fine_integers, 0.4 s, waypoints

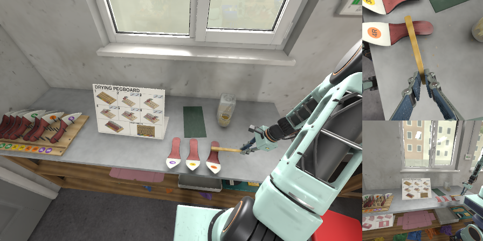R 432 -152 60, 12 30 -95, 99 -4 11, 13. Base. Head 6 49. Camera -2 143 762, 65 7 -75, 10 -99 0
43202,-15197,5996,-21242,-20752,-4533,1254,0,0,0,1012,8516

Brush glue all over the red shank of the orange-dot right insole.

48024,-15965,5142,-21043,-18319,-1640,904,-2,-6,-1,982,8502
